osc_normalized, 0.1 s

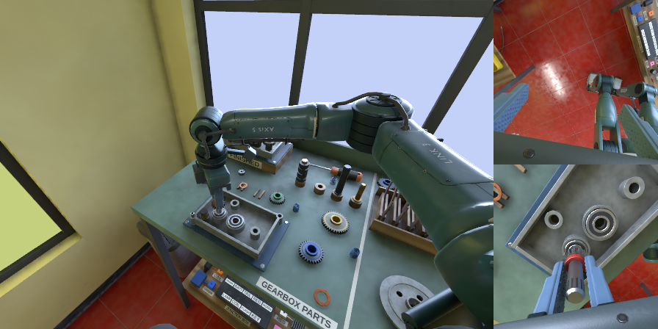R 490 -87 91, 1 0 -100, -100 -3 -1, 23. L 320 368 270, -1 0 -100, 0 -100 0, 110. Base. Head -20 38. Camera 111 -30 492, 74 -27 -61, -34 -94 0

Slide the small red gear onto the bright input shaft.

[0.005, -0.002, -0.036, 0.000, 0.000, 0.000, 1.00, 0.000, 0.000, 0.000, 0.000, 0.000, 0.000, -1.00, 0.000, 0.000, 0.000, 0.000, 0.000]
